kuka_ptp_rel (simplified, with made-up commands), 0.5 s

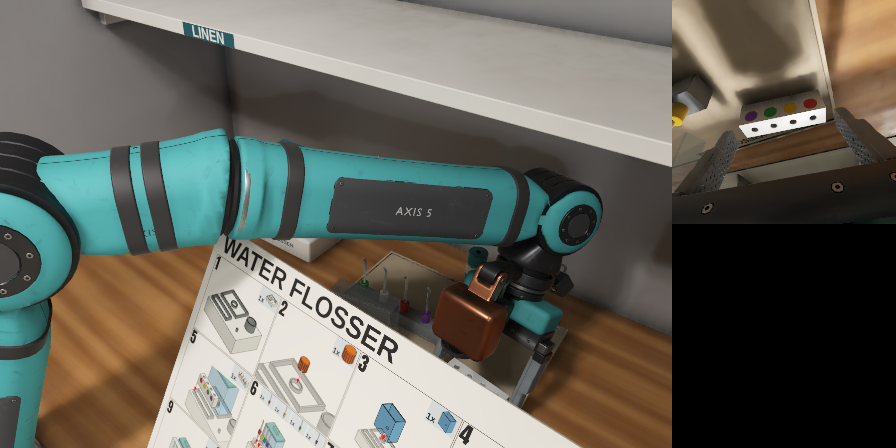R joints 35 15 89 -10 98 154, 576 -414 909, -41 7 -91, -16 -99 0, 101. Camera 92 -566 1456, 65 51 -56, 62 -79 0

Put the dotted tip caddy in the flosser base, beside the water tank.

PTP_REL {A1 -0.02, A2 -0.06, A3 0.18, A4 -0.13, A5 -0.41, A6 0.16}
GRIP(81.4)
